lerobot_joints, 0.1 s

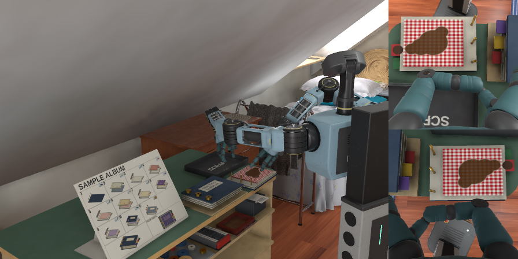R joints 114 -8 -108 104 -101 63 3, 373 151 110, 43 19 -88, 42 -91 1, 55, tips 18 -92 115, 19 -21 85, -19 38 131, -19 -38 130. L joints 85 28 -84 48 -76 110 138, 529 223 110, -43 -19 -88, -41 91 0, 55, tips 18 92 115, 19 21 85, -19 -38 131, -19 38 131. Torso joints 636. Base. Camera -1134 1291 850, 85 -44 -29, -47 -88 -3
{"right_j1.pos": 114.1, "right_j2.pos": -8.3, "right_j3.pos": -107.9, "right_j4.pos": 104.1, "right_j5.pos": -101.3, "right_j6.pos": 63.3, "right_j7.pos": 3.1, "right_grip.pos": 49, "right_thumb_x.pos": 18.3, "right_thumb_y.pos": -92.4, "right_thumb_z.pos": 114.9, "right_index_x.pos": 18.6, "right_index_y.pos": -21.4, "right_index_z.pos": 85.1, "right_middle_x.pos": -18.6, "right_middle_y.pos": 37.8, "right_middle_z.pos": 131.0, "right_ring_x.pos": -18.6, "right_ring_y.pos": -37.8, "right_ring_z.pos": 130.5, "left_j1.pos": 85.5, "left_j2.pos": 28.0, "left_j3.pos": -83.7, "left_j4.pos": 47.6, "left_j5.pos": -75.5, "left_j6.pos": 110.0, "left_j7.pos": 137.5, "left_grip.pos": 49, "left_thumb_x.pos": 18.2, "left_thumb_y.pos": 92.1, "left_thumb_z.pos": 114.8, "left_index_x.pos": 18.6, "left_index_y.pos": 21.4, "left_index_z.pos": 84.9, "left_middle_x.pos": -18.6, "left_middle_y.pos": -38.1, "left_middle_z.pos": 131.3, "left_ring_x.pos": -18.6, "left_ring_y.pos": 37.5, "left_ring_z.pos": 131.0, "t1.pos": 635.8, "forward.pos": 0.0, "left.pos": 0.0, "turn_left.pos": 0.0}

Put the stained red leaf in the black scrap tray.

{"right_j1.pos": 113.3, "right_j2.pos": -9.2, "right_j3.pos": -108.8, "right_j4.pos": 103.7, "right_j5.pos": -102.5, "right_j6.pos": 62.7, "right_j7.pos": 4.1, "right_grip.pos": 49, "right_thumb_x.pos": 18.3, "right_thumb_y.pos": -92.3, "right_thumb_z.pos": 115.0, "right_index_x.pos": 18.6, "right_index_y.pos": -21.5, "right_index_z.pos": 84.8, "right_middle_x.pos": -18.6, "right_middle_y.pos": 38.0, "right_middle_z.pos": 131.0, "right_ring_x.pos": -18.6, "right_ring_y.pos": -37.6, "right_ring_z.pos": 130.5, "left_j1.pos": 84.6, "left_j2.pos": 28.3, "left_j3.pos": -83.9, "left_j4.pos": 48.0, "left_j5.pos": -75.8, "left_j6.pos": 109.1, "left_j7.pos": 137.2, "left_grip.pos": 49, "left_thumb_x.pos": 18.3, "left_thumb_y.pos": 92.2, "left_thumb_z.pos": 114.7, "left_index_x.pos": 18.6, "left_index_y.pos": 21.5, "left_index_z.pos": 84.7, "left_middle_x.pos": -18.6, "left_middle_y.pos": -38.4, "left_middle_z.pos": 131.2, "left_ring_x.pos": -19.6, "left_ring_y.pos": 37.9, "left_ring_z.pos": 131.0, "t1.pos": 635.9, "forward.pos": 0.0, "left.pos": 0.0, "turn_left.pos": 0.0}
